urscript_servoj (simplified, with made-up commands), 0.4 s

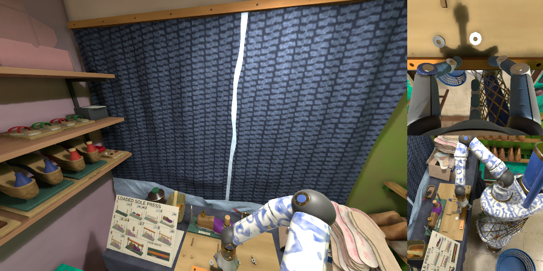R joints 58 55 52 138 91 -40 32, 355 -51 810, 1 0 -100, -83 -57 0, 56, tips 0 -36 146, 31 18 147, -31 18 146. Torso joints 570. Base. Head -13 21. Camera 31 130 1633, 91 -21 -36, -22 -97 0
servoj([1.0129, 0.9520, 0.9160, 2.4055, 1.5960, -0.7031, 0.5667])
rq_move(154)
set_thumb([0.000, -0.036, 0.146])
set_index([0.031, 0.018, 0.147])
set_middle([-0.031, 0.018, 0.146])
set_torso([0.570])
set_base([0.000, 0.000, 0.0000])
set_head([-0.2249, 0.3705])

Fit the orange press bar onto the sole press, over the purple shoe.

servoj([0.9867, 0.9905, 0.8781, 2.3826, 1.5600, -0.7010, 0.5829])
rq_move(181)
set_thumb([0.000, -0.027, 0.144])
set_index([0.019, 0.011, 0.143])
set_middle([-0.020, 0.011, 0.143])
